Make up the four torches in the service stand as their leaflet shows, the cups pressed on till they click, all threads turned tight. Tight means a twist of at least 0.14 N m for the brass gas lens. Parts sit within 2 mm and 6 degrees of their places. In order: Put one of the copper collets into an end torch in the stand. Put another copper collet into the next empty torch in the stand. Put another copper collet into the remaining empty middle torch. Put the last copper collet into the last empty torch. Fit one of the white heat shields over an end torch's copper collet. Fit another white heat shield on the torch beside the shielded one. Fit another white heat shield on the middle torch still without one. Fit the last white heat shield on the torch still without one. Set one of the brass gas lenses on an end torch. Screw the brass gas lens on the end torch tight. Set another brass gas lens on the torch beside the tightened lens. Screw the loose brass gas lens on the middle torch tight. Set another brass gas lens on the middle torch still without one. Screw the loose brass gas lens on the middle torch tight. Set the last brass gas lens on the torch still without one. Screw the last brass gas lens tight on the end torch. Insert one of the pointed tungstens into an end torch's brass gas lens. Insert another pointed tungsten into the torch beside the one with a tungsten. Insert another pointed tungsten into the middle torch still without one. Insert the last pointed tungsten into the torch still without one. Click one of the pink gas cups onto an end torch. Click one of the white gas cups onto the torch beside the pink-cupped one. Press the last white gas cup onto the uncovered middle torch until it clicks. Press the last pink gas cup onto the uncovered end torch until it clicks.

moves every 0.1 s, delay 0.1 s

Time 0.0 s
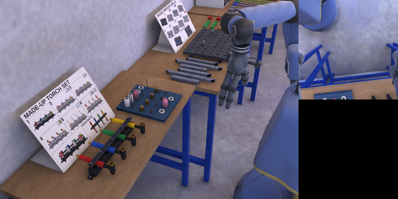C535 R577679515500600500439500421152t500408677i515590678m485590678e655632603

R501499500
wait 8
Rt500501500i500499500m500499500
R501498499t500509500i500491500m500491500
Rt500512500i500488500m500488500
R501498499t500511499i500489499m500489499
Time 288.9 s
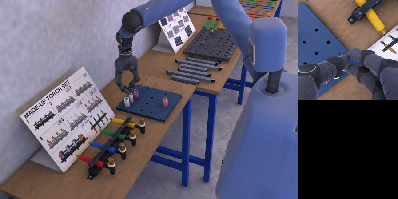C535 R463708572497600496406496467000t500492676i515510678m485507678e565601623

R491490448499495500500e478494480
R491490447499495500500e477494479
R492489447499495500500e477495478
R492489447499495500500e478495477
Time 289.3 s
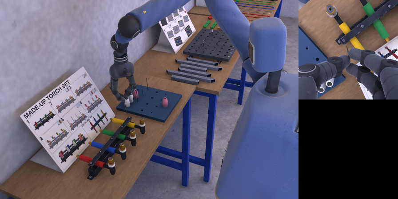C535 R460704550497600496408496460000t500492676i515510678m485507678e556597613

R491490448499495500500e478496476
R491490447499495501500e477496475
R492491447499495501500e478496474
R492490447499495500500e478496472
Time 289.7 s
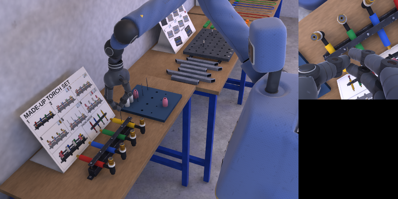C535 R456700528497600495412495453000t500492676i515510678m485507678e546593601

R491490447499495500500e478497470
R491490448499495501500e479497469
R492490447499495501500e480497469
R492490448499496501500e480497467
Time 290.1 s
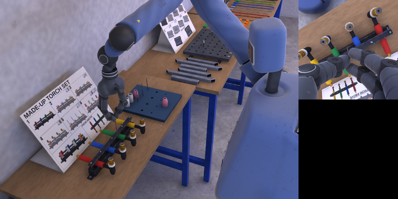C535 R453696506497600494415495447000t500492676i515510678m485507678e538591587

R491490448499495500500
R491491449499495500500
R492494451499496501500
R495504465500497501500e486504477
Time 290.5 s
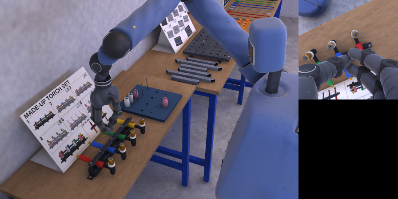C535 R450692484498600493419494441000t500492676i515510678m485507678e530589572

R498514480e488507489
R500516492e491509500
R500512497
R501508500
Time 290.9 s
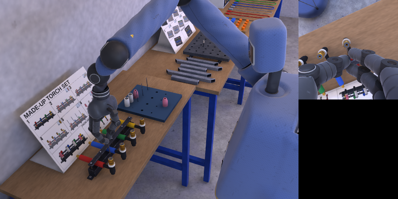C535 R449698477498600493420494440000t500492676i515510678m485507678e525591565

R501506499
R501504499
hold
hold
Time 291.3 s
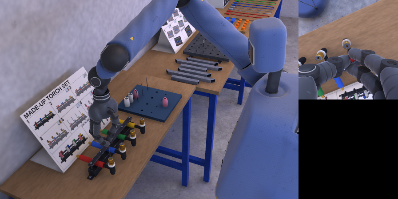C535 R449700477497600493421494440000t500492676i515510678m485507678e524593566

hold
hold
R501500499
hold
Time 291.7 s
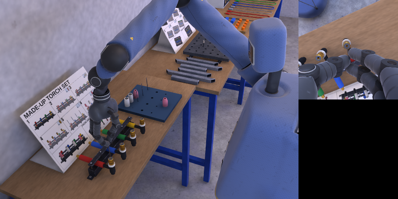C535 R449700477497600493420494440000t500492676i515510678m485507678e524593566

hold
hold
R500502499
R500505498
